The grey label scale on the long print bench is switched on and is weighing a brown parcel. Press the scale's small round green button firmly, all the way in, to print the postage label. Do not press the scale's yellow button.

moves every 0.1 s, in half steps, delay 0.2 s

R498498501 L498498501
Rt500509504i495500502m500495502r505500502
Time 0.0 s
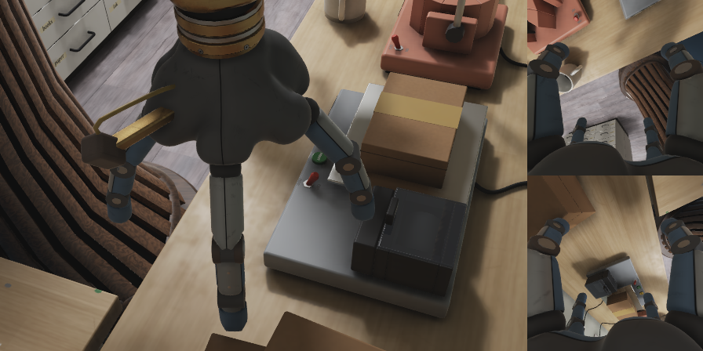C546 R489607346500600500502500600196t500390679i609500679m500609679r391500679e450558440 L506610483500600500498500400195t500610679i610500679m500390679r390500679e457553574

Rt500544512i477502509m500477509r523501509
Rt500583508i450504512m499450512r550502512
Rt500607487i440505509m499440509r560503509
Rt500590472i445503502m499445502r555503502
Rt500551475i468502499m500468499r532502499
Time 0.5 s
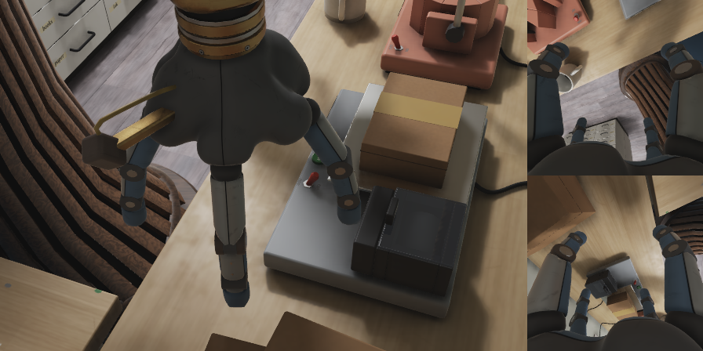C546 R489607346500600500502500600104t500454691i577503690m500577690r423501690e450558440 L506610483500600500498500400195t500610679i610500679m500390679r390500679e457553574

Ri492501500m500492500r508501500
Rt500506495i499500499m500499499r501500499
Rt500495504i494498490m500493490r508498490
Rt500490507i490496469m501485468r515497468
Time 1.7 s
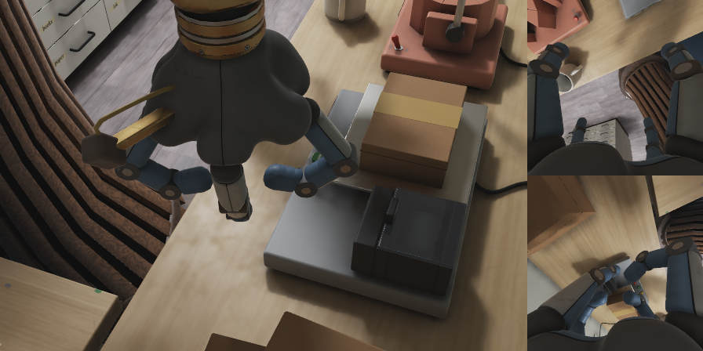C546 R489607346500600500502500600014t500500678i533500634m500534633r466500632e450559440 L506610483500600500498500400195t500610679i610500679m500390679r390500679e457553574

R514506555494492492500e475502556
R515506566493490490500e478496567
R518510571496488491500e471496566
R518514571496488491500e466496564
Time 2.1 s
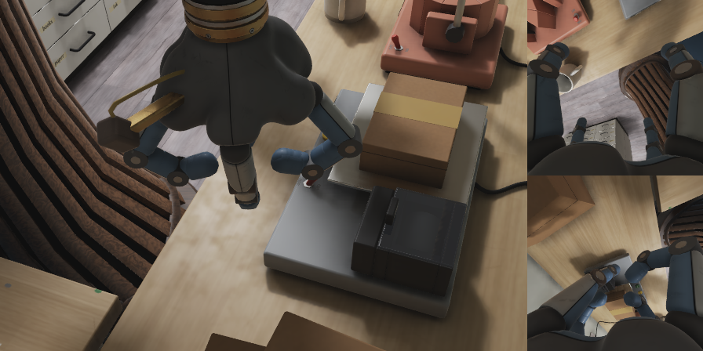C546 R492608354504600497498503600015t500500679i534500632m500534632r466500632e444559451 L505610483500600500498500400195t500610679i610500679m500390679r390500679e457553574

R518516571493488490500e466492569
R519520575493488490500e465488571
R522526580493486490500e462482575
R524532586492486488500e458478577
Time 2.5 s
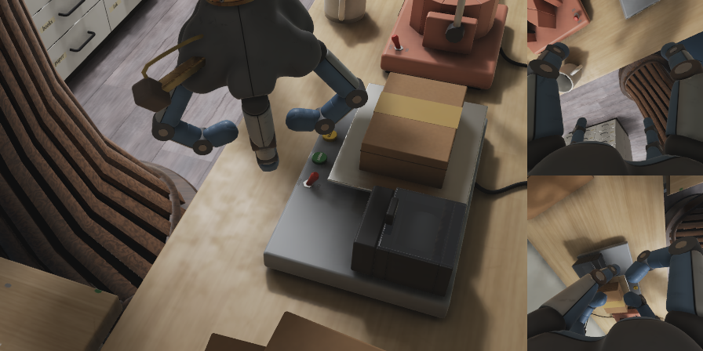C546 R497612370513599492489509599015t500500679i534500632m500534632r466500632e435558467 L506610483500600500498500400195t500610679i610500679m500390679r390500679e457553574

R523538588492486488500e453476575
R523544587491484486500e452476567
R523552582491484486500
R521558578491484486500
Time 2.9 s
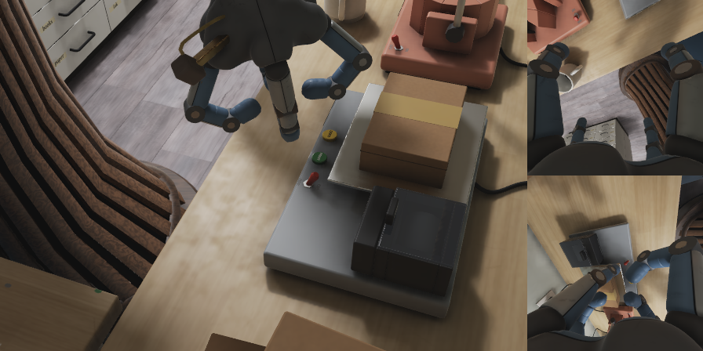C546 R503621391524596488478518596015t500500679i534500632m500535632r466500632e425552483 L506610483500600500498500400195t500610679i610500679m500390679r390500679e457553574

R518564573491484486500
R518566567491486486500
R513556551492488488500 L497500499
R507542534494490492500e478498506
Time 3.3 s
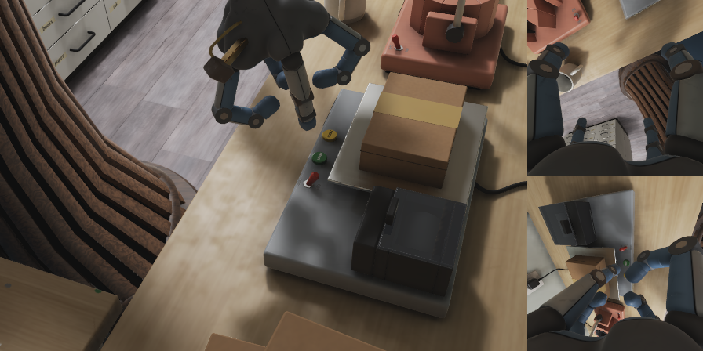C546 R508633405534593486470525592015t500500679i534500632m500535632r466500632e413550491 L506610483500600500498500400195t500610679i610500679m500390679r390500679e457553574

R500522515
R500506504
hold
hold
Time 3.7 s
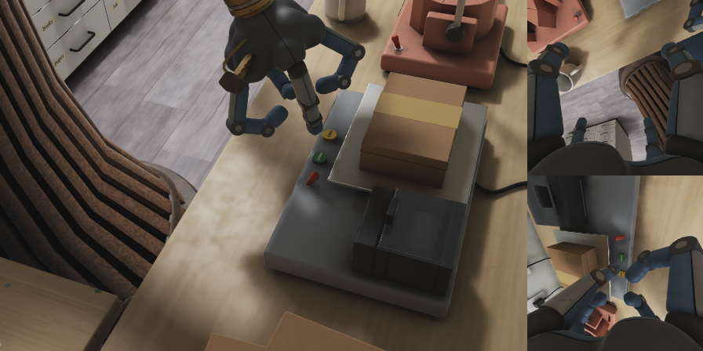C546 R510641412539591484466530589015t500500679i534500632m500535632r466500632e409549492 L505610483500600500498500400195t500610679i610500679m500390679r390500679e457553574

hold
hold
R497498499
R497498497
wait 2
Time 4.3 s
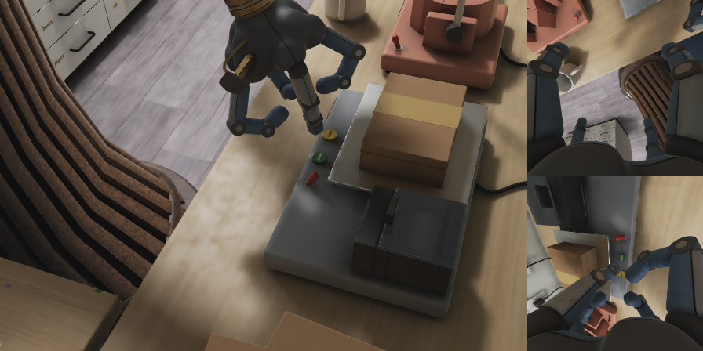C546 R510640411539591484466530589015t500500679i534500632m500535632r466500632e409549492 L505610483500600500498500400195t500610679i610500679m500390679r390500679e457553574

hold
R500510500
R501532502
R501544502
R500544500
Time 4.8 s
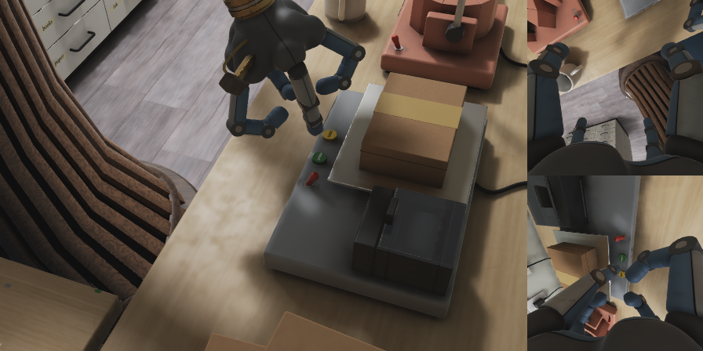C546 R510644412539591484466530589015t500500679i534500632m500535632r466500632e410550491 L505610483500600500498500400195t500610679i610500679m500390679r390500679e457553574

R500536500
R500526500
R498520501
R497514499
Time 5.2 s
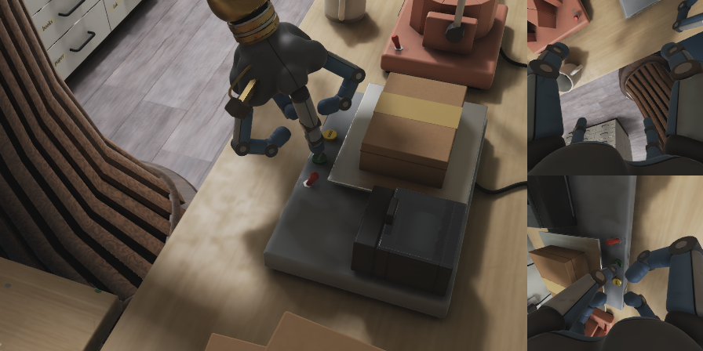C546 R511651412539591484466530589015t500500679i534500632m500535632r466500632e410552488 L506610483500600500498500400195t500610679i610500679m500390679r390500679e457553574

R496512502
hold
R496510502t500498501
hold
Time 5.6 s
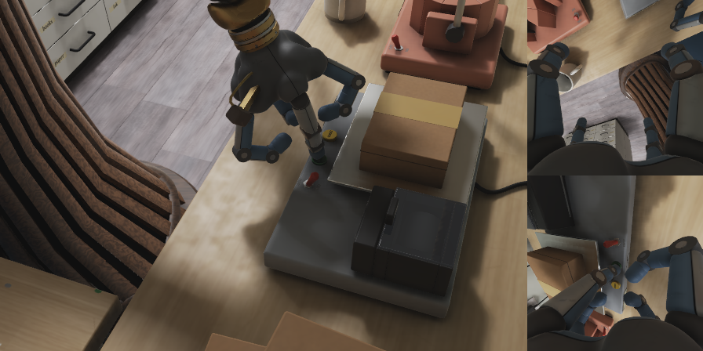C546 R511653412540590484466531589014t500501678i534500632m500535632r466500632e410552487 L505610483500600500498500400195t500610679i610500679m500390679r390500679e457553574

hold
hold
R491486504
R485458507t500498501
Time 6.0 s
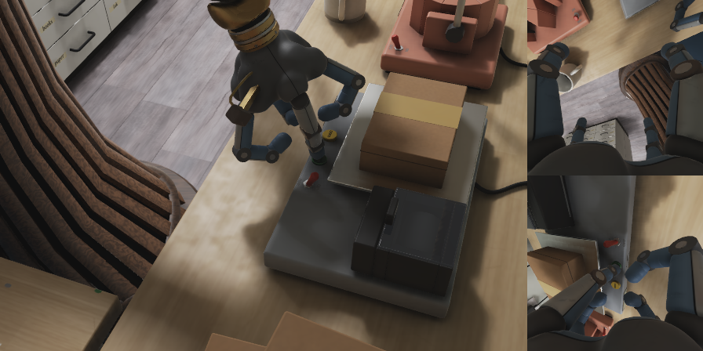C546 R511653412540590484466531589014t500501678i534500632m500535632r466500632e410552488 L505610483500600500498500400195t500610679i610500679m500390679r390500679e457553574

R481426507
R477410506t500501500e489472538
R477408508e492472539
R479416507e493476532
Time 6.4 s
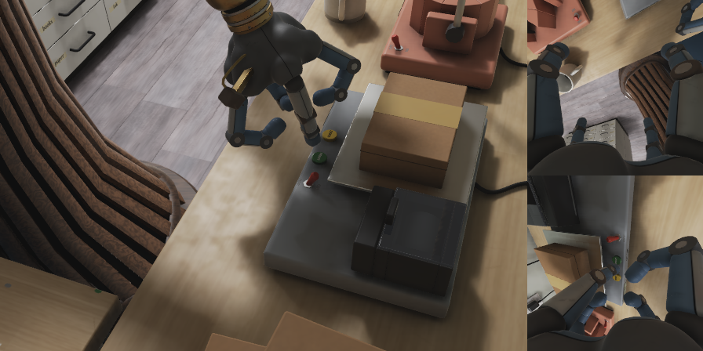C546 R507639413539591484466530589016t500499679i534500632m500535632r466500632e406548494 L506610483500600500498500400195t500610679i610500679m500390679r390500679e457553574

R485434505e495482522
R488454503e498486514
R494476501
hold
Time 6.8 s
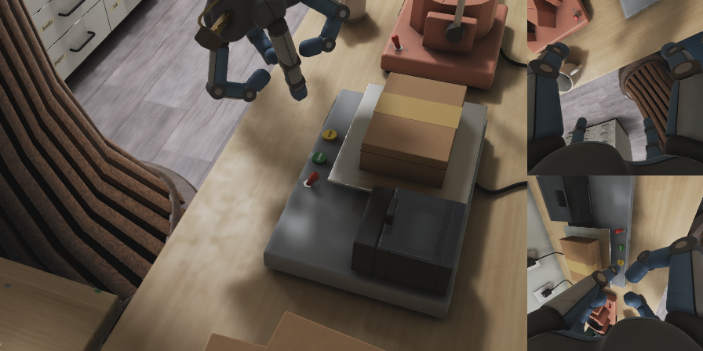C546 R504625415539591484466530589015t500500679i534500632m500535632r466500632e404544500 L505610483500600500498500400195t500610679i610500679m500390679r390500679e457553574

hold
hold
hold
hold
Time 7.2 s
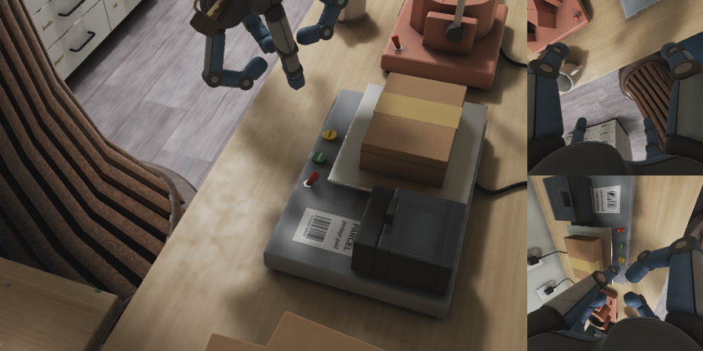C546 R504623415539591484466530589015t500500679i534500632m500535632r466500632e404543500 L506610483500600500498500400195t500610679i610500679m500390679r390500679e457553574

hold
hold
hold
hold
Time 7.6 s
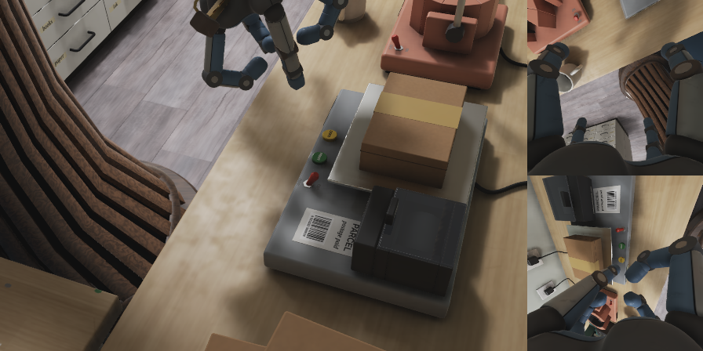C546 R504623415539591484466530589015t500500679i534500632m500535632r466500632e404543500 L505610483500600500498500400195t500610679i610500679m500390679r390500679e457553574

hold
hold
hold
hold
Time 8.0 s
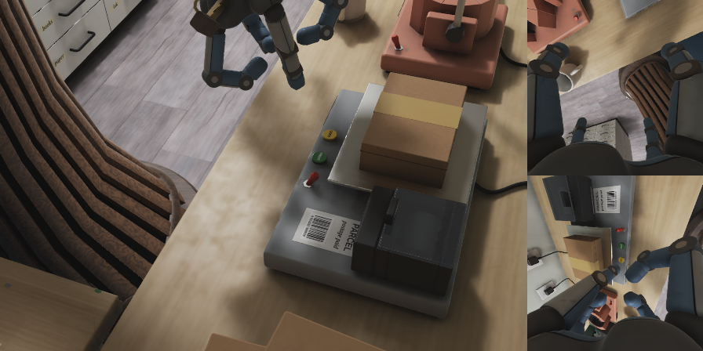C546 R504623415539591484466530589015t500500679i534500632m500535632r466500632e404543500 L505610483500600500498500400195t500610679i610500679m500390679r390500679e457553574

done
